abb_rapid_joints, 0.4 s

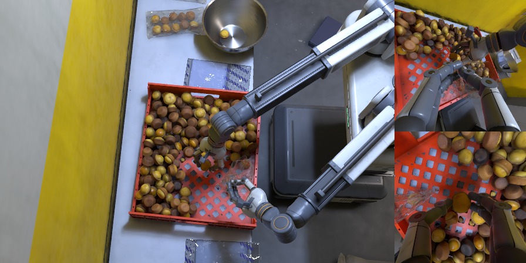R joints -36 86 248 9 -67 63, 638 293 85, 18 31 -93, 87 -49 1, 29, tips 0 -23 146, 12 22 147, -12 24 147. L joints 46 89 98 56 -93 36, 549 389 220, 56 -62 -55, -36 -78 52, 0, tips 0 3 146, 12 -4 148, -12 -4 148. Torso joints 602. Camera 660 725 1664, 1 -33 -94, -100 -5 1
T_ROB_R: MoveAbsJ [-35.5,86.0,248.2,9.0,-66.9,62.5], vmax, fine, tool0;
T_ROB_R: g_MoveTo 29.2;
T_ROB_R: Set_thumb [0.0,-23.1,145.6];
T_ROB_R: Set_index [11.5,22.4,146.8];
T_ROB_R: Set_middle [-11.5,23.9,146.6];
T_ROB_L: MoveAbsJ [45.6,89.4,97.6,56.4,-92.8,35.7], vmax, fine, tool0;
T_ROB_L: g_MoveTo 0.0;
T_ROB_L: Set_thumb [0.0,3.0,146.1];
T_ROB_L: Set_index [11.5,-4.2,148.0];
T_ROB_L: Set_middle [-11.5,-4.4,148.0];
Set_torso [601.5];

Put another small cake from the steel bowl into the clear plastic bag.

T_ROB_R: MoveAbsJ [-33.4,91.8,232.8,10.5,-74.5,54.4], vmax, fine, tool0;
T_ROB_R: g_MoveTo 28.2;
T_ROB_R: Set_thumb [0.0,-23.2,145.3];
T_ROB_R: Set_index [11.5,21.6,146.7];
T_ROB_R: Set_middle [-11.5,23.4,146.5];
T_ROB_L: Set_thumb [0.0,-7.4,141.2];
T_ROB_L: Set_index [11.5,5.8,143.1];
T_ROB_L: Set_middle [-11.5,5.7,143.3];
